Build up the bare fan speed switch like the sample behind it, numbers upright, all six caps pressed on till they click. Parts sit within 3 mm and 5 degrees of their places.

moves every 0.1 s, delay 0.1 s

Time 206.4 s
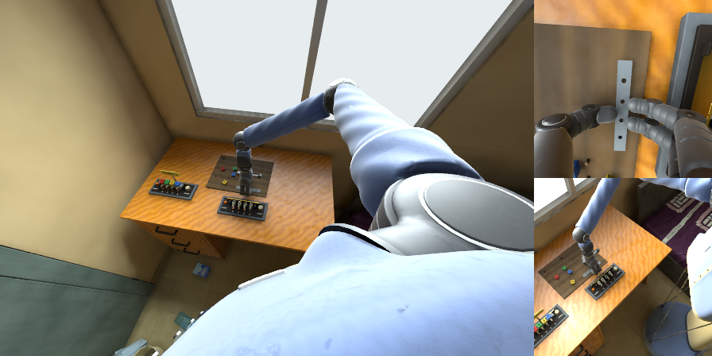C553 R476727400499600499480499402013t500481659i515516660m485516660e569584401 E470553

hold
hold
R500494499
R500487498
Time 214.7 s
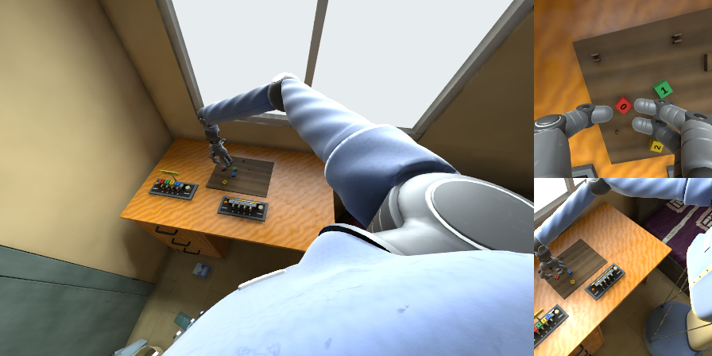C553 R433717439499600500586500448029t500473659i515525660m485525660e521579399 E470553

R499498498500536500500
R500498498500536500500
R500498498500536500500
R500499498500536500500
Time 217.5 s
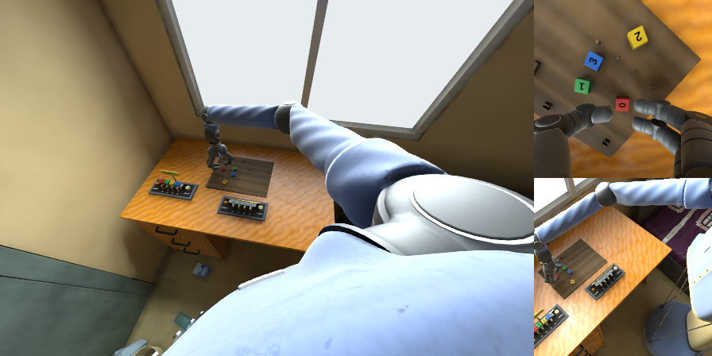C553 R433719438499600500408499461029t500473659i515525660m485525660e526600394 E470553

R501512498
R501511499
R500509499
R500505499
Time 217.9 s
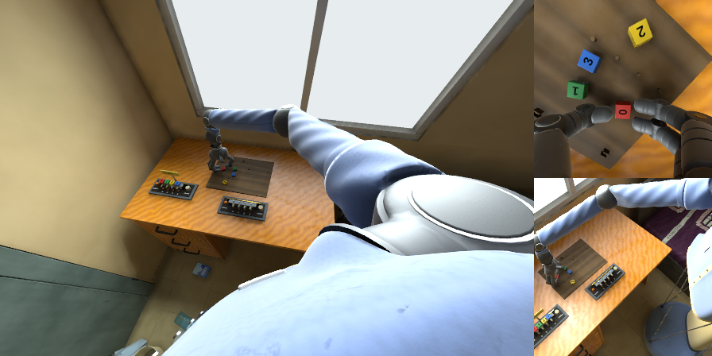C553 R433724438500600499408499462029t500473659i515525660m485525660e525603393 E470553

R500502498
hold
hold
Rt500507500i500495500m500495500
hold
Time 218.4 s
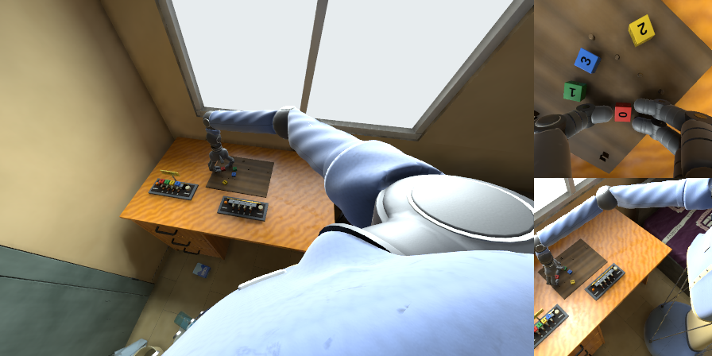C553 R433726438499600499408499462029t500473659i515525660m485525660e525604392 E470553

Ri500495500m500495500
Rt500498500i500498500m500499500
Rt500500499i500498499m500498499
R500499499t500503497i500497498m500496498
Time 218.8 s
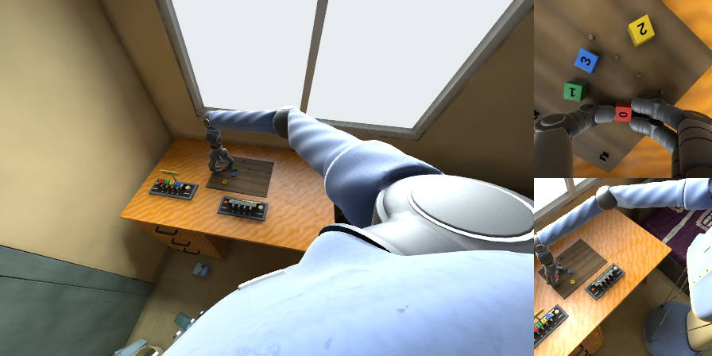C553 R433726438499600499408499462021t500477659i515521661m485521661e525604392 E470553

Rt500506497i500496498m500495498
Rm500496498
Rt500506498i500495498m500495498
Rt500505498
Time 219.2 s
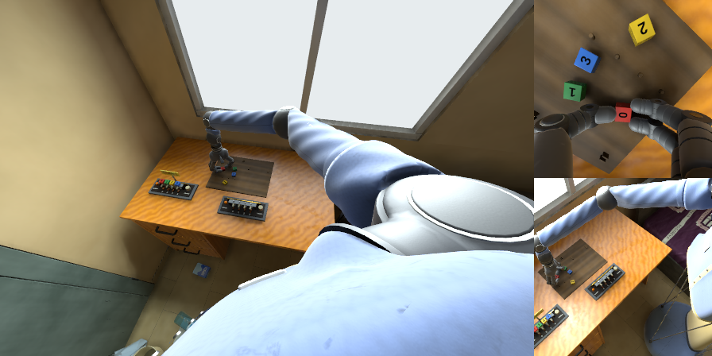C553 R433726438499600499408499462019t500479658i515520660m485520660e525604392 E470553

hold
hold
R500496499
R500494498
R501491495501498500500
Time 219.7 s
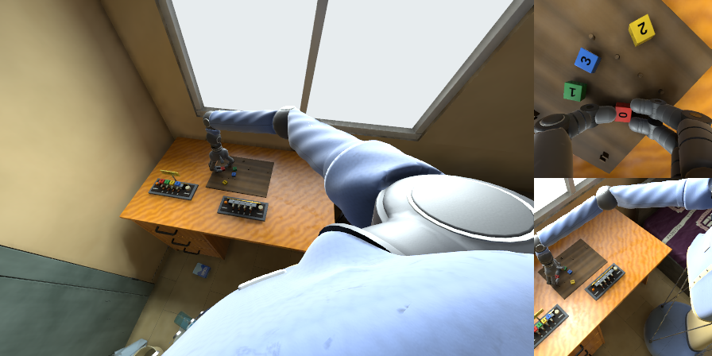C553 R433725438499600499408499462019t500479658i515520660m485520660e525604392 E470553

R503488491500496500500
R508486479500491500500
R512484467500486500500e524487509
R518484455499480500500e528478512
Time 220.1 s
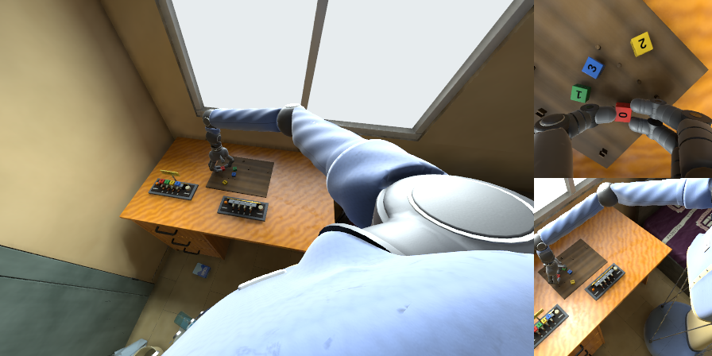C553 R435721434499600500411499455019t500479658i515520660m485520660e531603394 E470553

R521482446499476500500e530473512
R523483442499475500500e529476510
R523484441498474500500e526484506
R522486441498474500500
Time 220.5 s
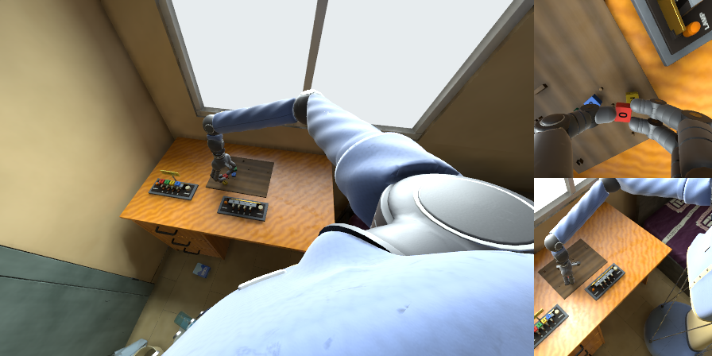C553 R443714412499600501430500428019t500479658i515520660m485520660e545591399 E470553

R521486443498475500500e518485504
R521489444498475500500e512480505
R520491448498476500500e511484504
R517495457499481500500
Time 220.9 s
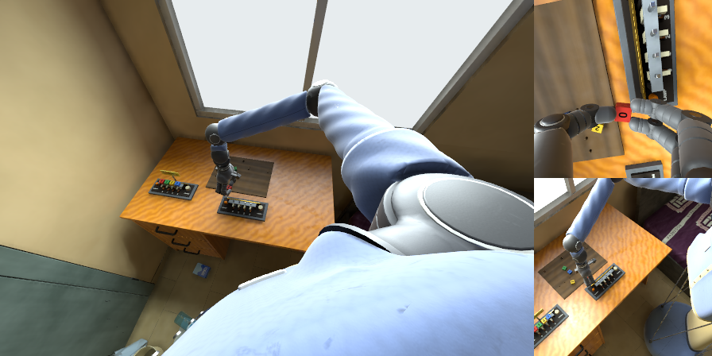C553 R453709387498600499463499407019t500479658i515520660m485520660e554585401 E470553

R512499468499486500500
R507502479499491499500
R503502490499496499500
R500500496
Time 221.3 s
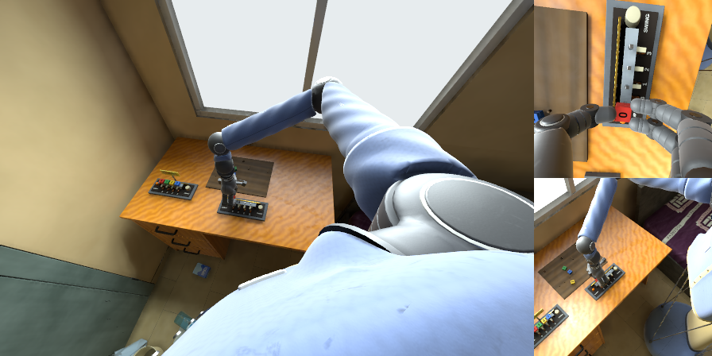C553 R459708373498600499485498401019t500479658i515520660m485520660e556583402 E470553

R499499498
hold
hold
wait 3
R500502499501499499500
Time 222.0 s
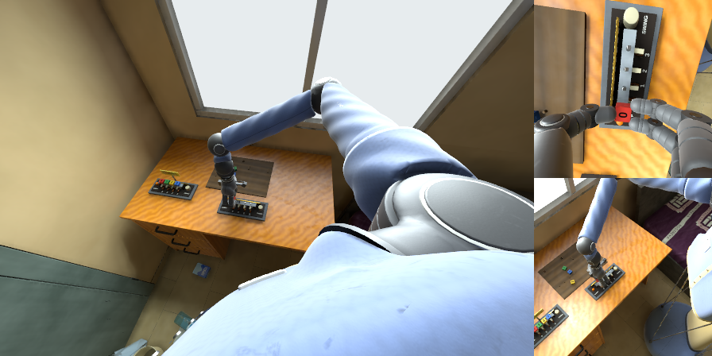C553 R459708373499600498486498401019t500479658i515520660m485520660e556584402 E470553

R500504499502498498500
R499504498
R499503499
R501503499
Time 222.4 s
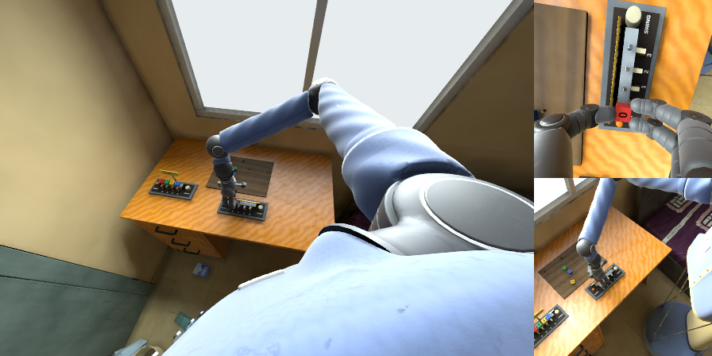C553 R459710372500600499488499401019t500479658i515520660m485520660e554584402 E470553

R501502499
R501503499
R500504499
hold
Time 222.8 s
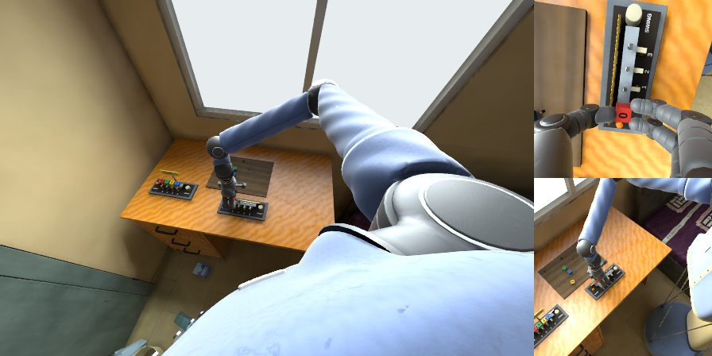C553 R459711373500600499488499401018t500479658i515520659m485520660e554585402 E470553

R501503499
hold
hold
R501501499
R501498499
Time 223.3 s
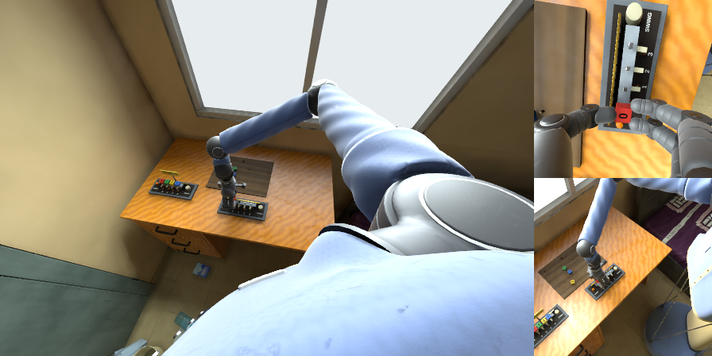C553 R458711373500600499488499401018t500479657i515520659m485520660e554585402 E470553

R501495499
R501493498
R500493498
R500495499
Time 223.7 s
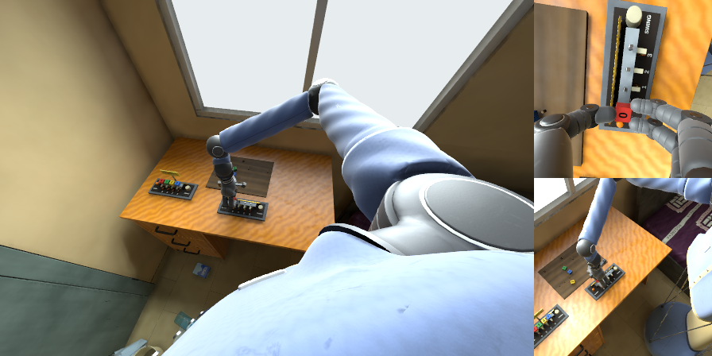C553 R459710372500600499487499401019t500479658i515520660m485520660e554584401 E470553

hold
hold
hold
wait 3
R499502498
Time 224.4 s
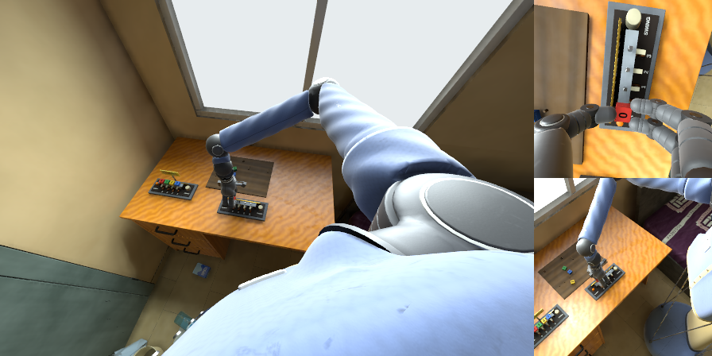C553 R459709373500600499487499401019t500479658i515520660m485520660e554584402 E470553

R499505498500499501500
R500505499
R501503499
R501501499
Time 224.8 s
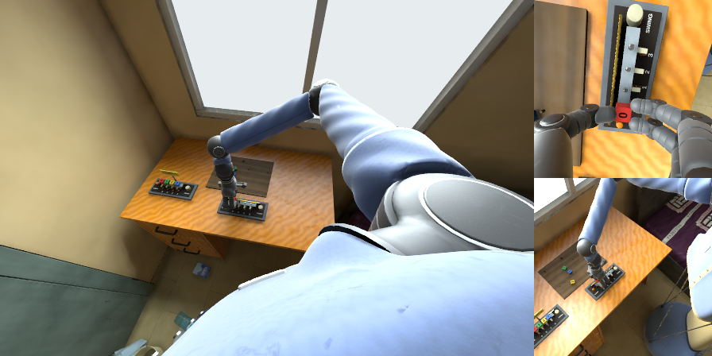C553 R459711373500600499488499401019t500479658i515520660m485520660e555585401 E470553

hold
R499499499
R498499499
hold
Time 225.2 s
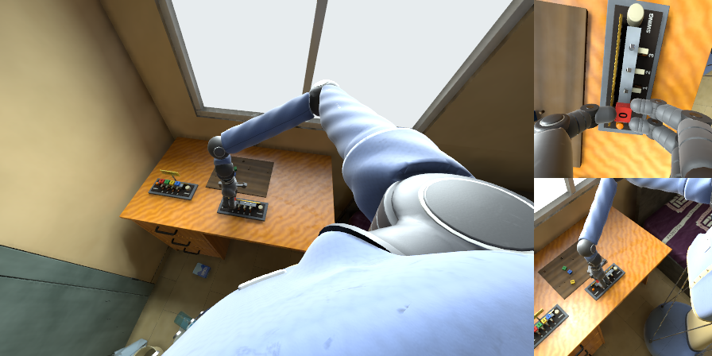C553 R459711373500600499488499401019t500479658i515520660m485520660e555586401 E470553

R498498498
Rt500504499i500496499
R499499497t500503499i500497499m500496498
R500499497t500504499
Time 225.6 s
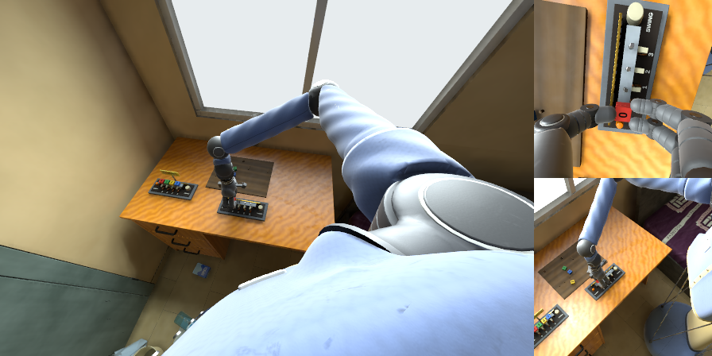C553 R459711373500600499488499401019t500479658i515520660m485520660e554586401 E470553

Rt500505498i500496499m500495498
R501499499
hold
R500499499m500496498
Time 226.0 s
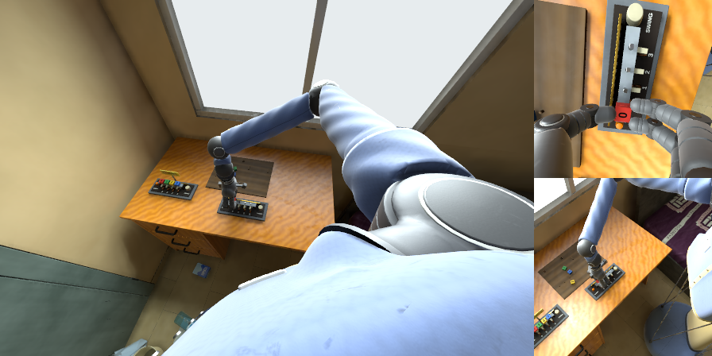C553 R459711372500600499488499401019t500478658i515520660m485520660e555586401 E470553

R499500499t500503499i500497499m500497498
R499501499
R499502499
hold
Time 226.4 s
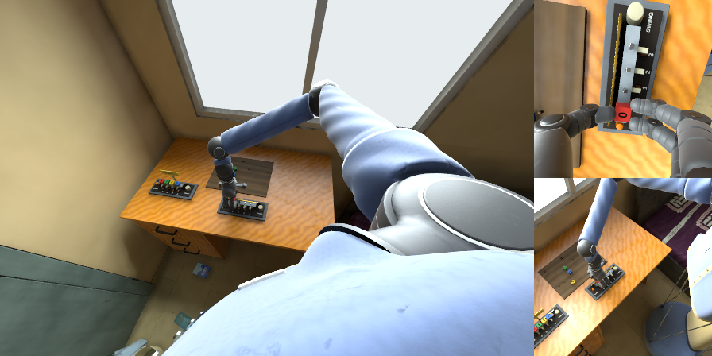C553 R459712373500600499488499401019t500478659i515520660m485520660e555586401 E470553

hold
hold
R499501499t500508496i500494497m500493497
R499503499t500514493i500489495m500489495
R500505499t500516491i500487493m500486493e500500500
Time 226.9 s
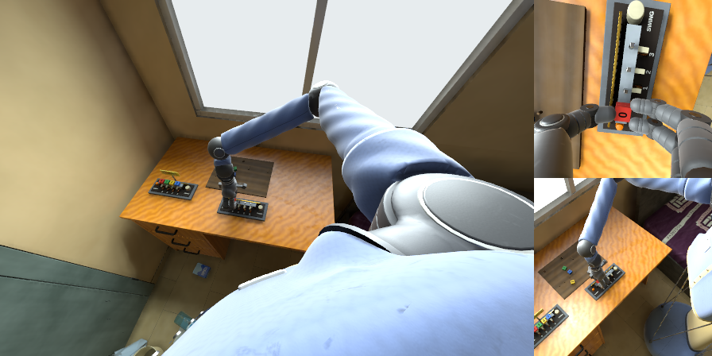C553 R459713373500600499488499401019t500479658i515520660m485520660e555587401 E470553

R500508499t500515492e499503499
R499509499i500486494
R499511498t500516492
R499513499m500487495
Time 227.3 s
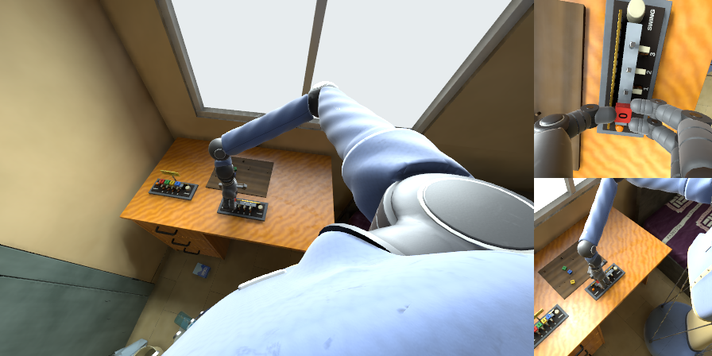C553 R458714373499600499488499401018t500479657i515520659m485519658e554587402 E470553

hold
R499509499500499499500
R499505498
R499501498
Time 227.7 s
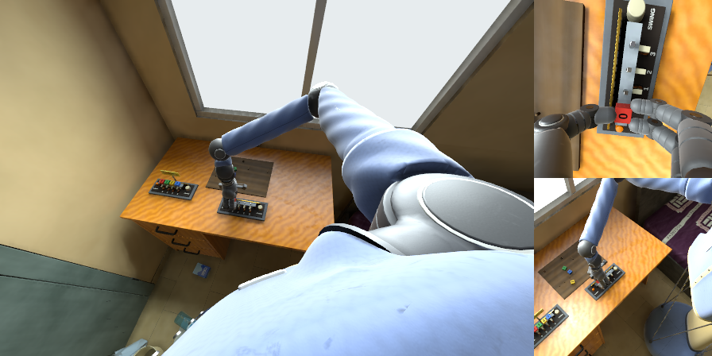C553 R458714374499600499488499401018t500479656i515520658m485519658e554587402 E470553

R499497498
R499496498
R499496498
hold
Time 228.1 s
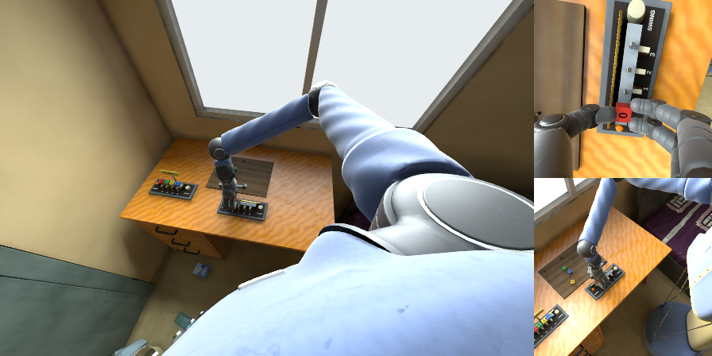C553 R459713373500600499489499401017t500480657i515520660m485519659e554586401 E470553

hold
Rt500512493i500489494m500490495
Rt500504498i500496498m500496498
Rt500499500i500501500m500501500
Rt500498500i500502500m500502500
R499498499t500497500i500504500m500503500
hold
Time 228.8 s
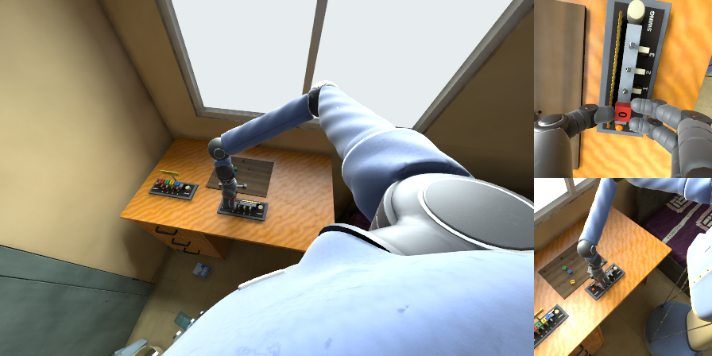C553 R459713372500600499489499401021t500477658i515521661m485521660e554586401 E470553

hold
hold
R500498499m500501500
R500494499
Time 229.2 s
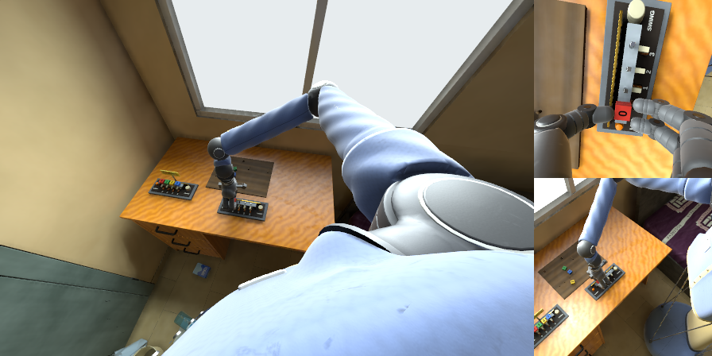C553 R459713373500600499489499401025t500475658i515524661m485523660e554586401 E470553

R500489499
R500487501500498500500
R499487504500495500500t500499500i500501499m500502500
R497489512501489500500
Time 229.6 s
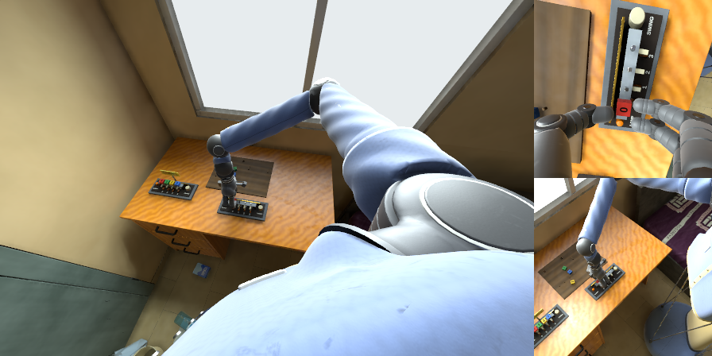C553 R459709373500600499491499400026t500475658i515524660m485523660e555584402 E470553

R496492521501481500500i500501500
R495497529500474500500e499486503
R495500535500469500500
R495502538500467500500t500499501
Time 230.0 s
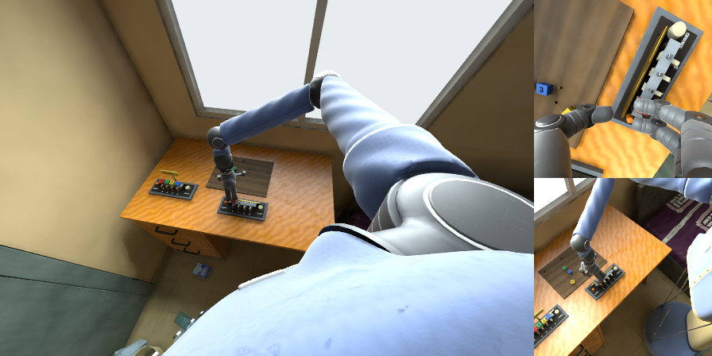C553 R457707384500600499524500403028t500474658i515525660m485525660e555579403 E470553

R495505538501467500500
R494507538501467500500
R494508537501466500500e488492501
R495509537501466501500e486492501
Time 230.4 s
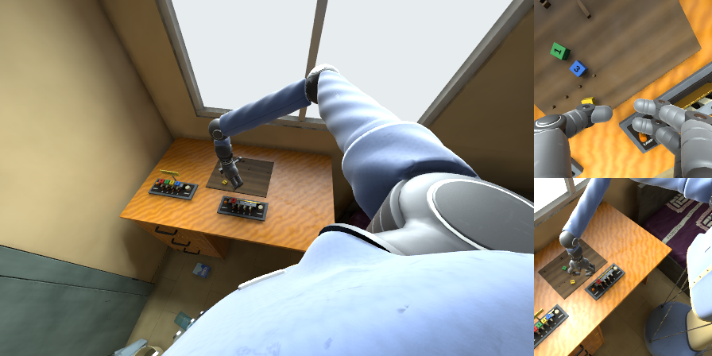C553 R455710402500600499568499427029t500473659i515525660m485525660e551575403 E470553

R494509537501467501500
R495509536501468500500
R496509533501470500500
R496507527501475501500
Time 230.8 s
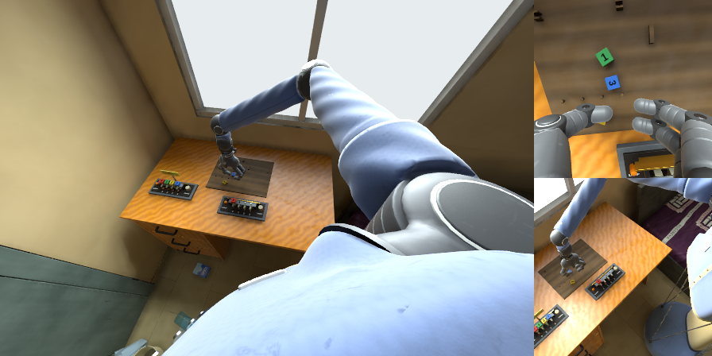C553 R452715418500600499595500469029t500473659i515525660m485525660e544571403 E470553

R497505520501481501500
R498502511501489500500
R499500505501495500500
hold
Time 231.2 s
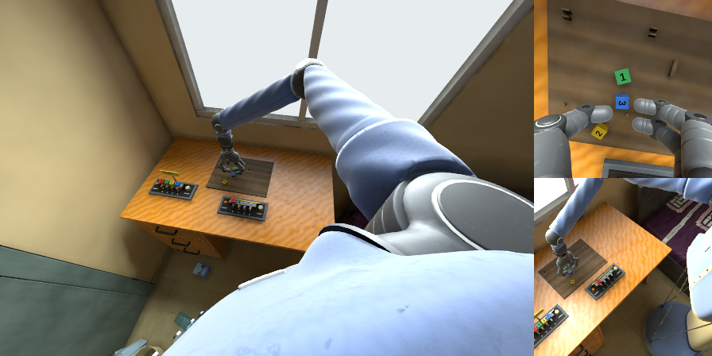C553 R451717426500600499600500493029t500473659i515525660m485525660e540570403 E470553

R500499499
hold
hold
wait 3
R499503499500499500500
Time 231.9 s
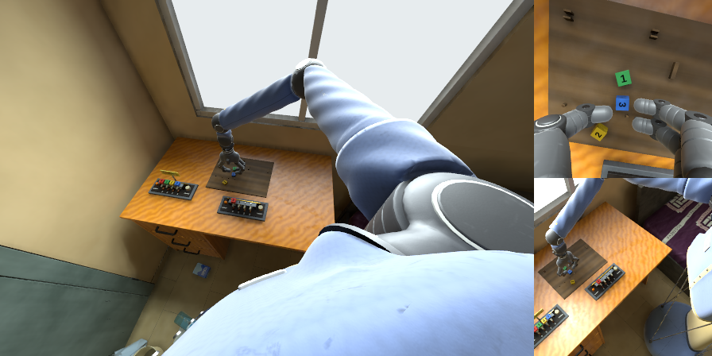C553 R451718426499600500600501494029t500473659i515525660m485525660e540570403 E470553

R499507500
R499510500500499499500
R499511500
R499511498500499500500
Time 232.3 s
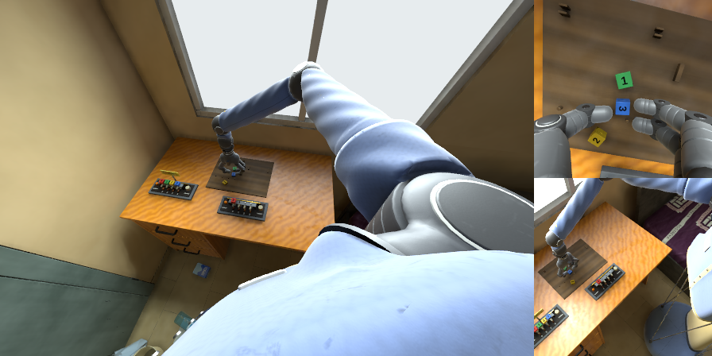C553 R451721427500600500600500495029t500473659i515525660m485525660e538572403 E470553

R500508498
R500505499
R500502499
hold
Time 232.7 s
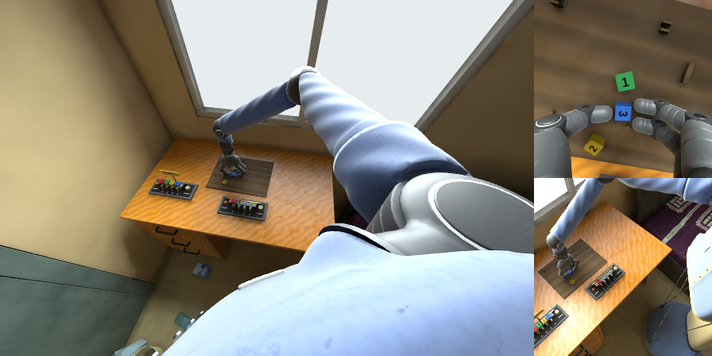C553 R451725427500600499600500496029t500473659i515525660m485525660e536575402 E470553

Rt500505500i500496500m500496500
Rt500506500i500495500m500495500
Ri500495500m500495500
Rt500503500i500495500m500495500
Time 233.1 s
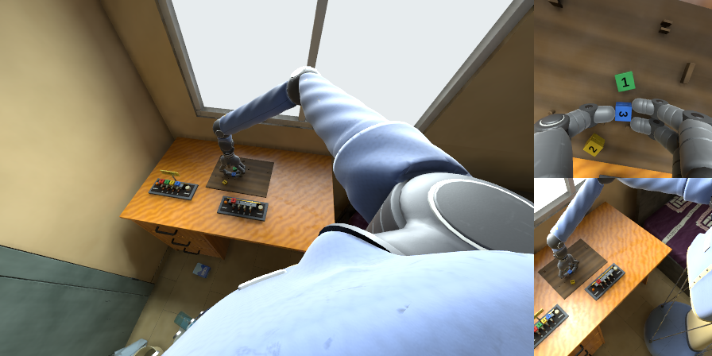C553 R451726427500600499600500496021t500478659i515522660m485522660e536576402 E470553

Rt500499498i500499499m500499499
Rt500502497i500498498m500498498
R499499499t500505497i500496498m500497498
hold
Rt500505498i500495498m500496499
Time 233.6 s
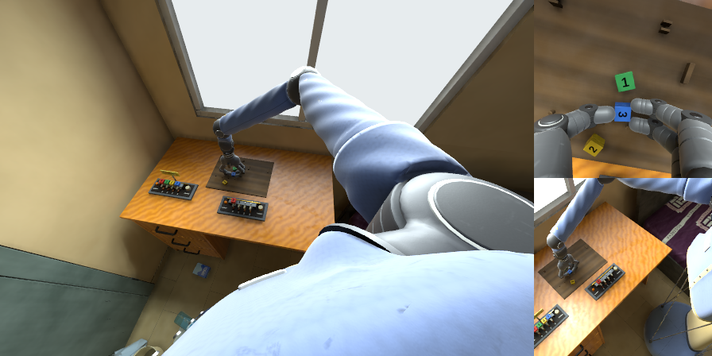C553 R451726427500600500600500496020t500478658i515520660m485520659e536576402 E470553

Rt500505498m500495499
hold
hold
R500494499
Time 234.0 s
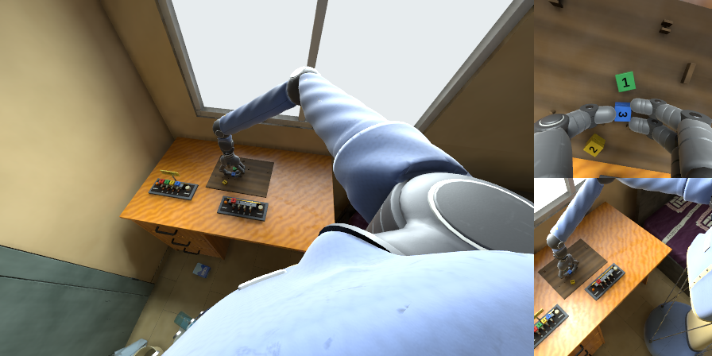C553 R451726427500600500600500496019t500478658i515520660m485520660e536576402 E470553

R502490499
R513489498
R525491498e521491503
R531492498
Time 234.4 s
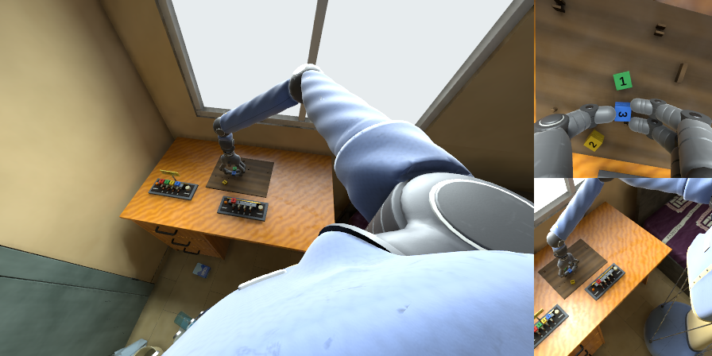C553 R454723427500600500600500496019t500478658i515520660m485520660e540574403 E470553

R529492498
R518495498
R505497499
hold
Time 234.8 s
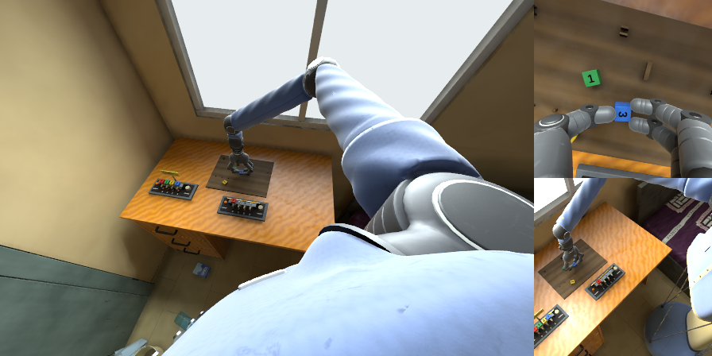C553 R464720427500600500600500496019t500478658i515520660m485520660e550570404 E470553

hold
hold
hold
hold
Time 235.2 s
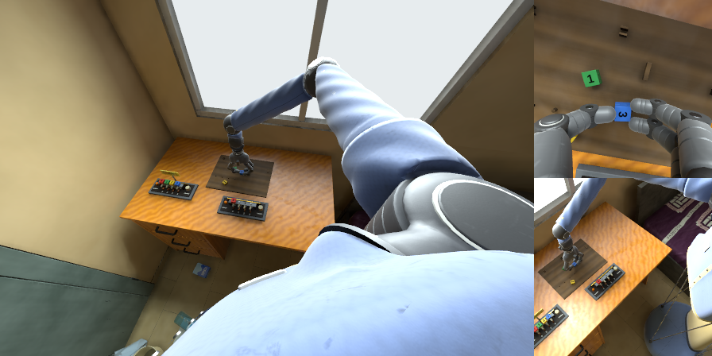C553 R465720427500600500600500496019t500478658i515520660m485520660e550570404 E470553

hold
hold
hold
R500502498
R500506499
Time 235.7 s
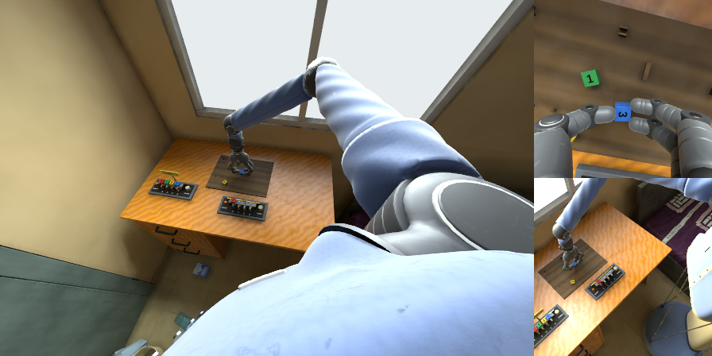C553 R465720427500600500600500496019t500478658i515520660m485520660e550570404 E470553

R500508499
R500508500
R500507499
R500504498t500505499m500495497
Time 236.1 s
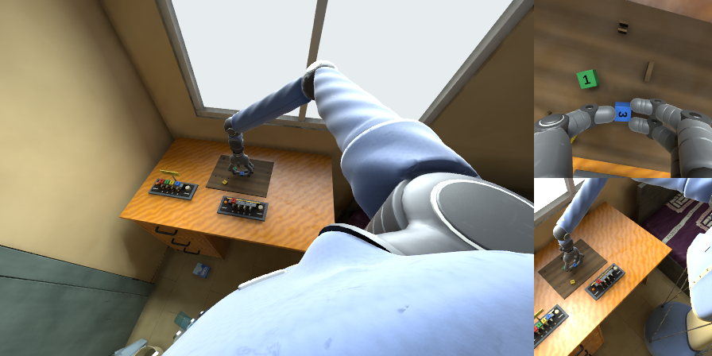C553 R465724427500600499600500496019t500478658i515520660m485520660e549572403 E470553

R500501498
R500499499
hold
hold
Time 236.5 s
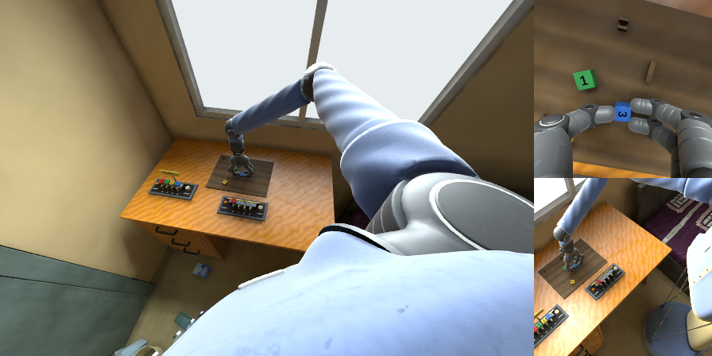C553 R465726427500600500600500496019t500478659i515519660m485519659e548573403 E470553

Rt500503499i500498499m500498499
Rt500500499i500499500m500500501
Rt500498500i500502500m500501500
Rt500497500i500503500m500503500
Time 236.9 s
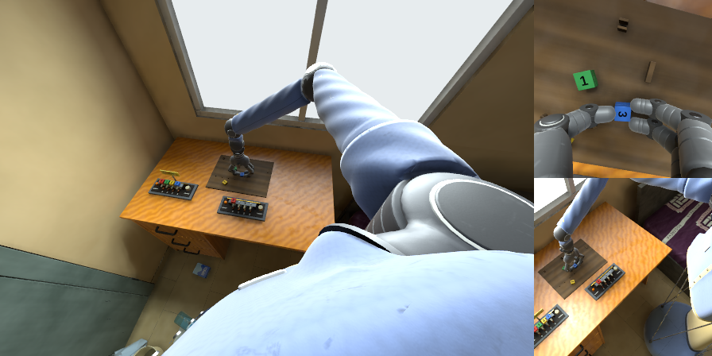C553 R465726427500600500600500496020t500477659i515520660m485520660e548573403 E470553

Ri500503500
hold
Rm500501500
Ri500501500m500501500
R500496499
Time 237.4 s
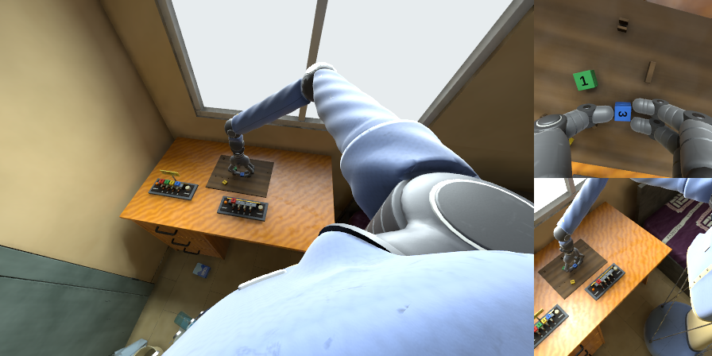C553 R465726427500600500600500496026t500475659i515523660m485523660e548573403 E470553

R500492499m500501500
R500489499500501500500
R499488499500503500500
R497487501500507500500t500499500i500501500m500501500
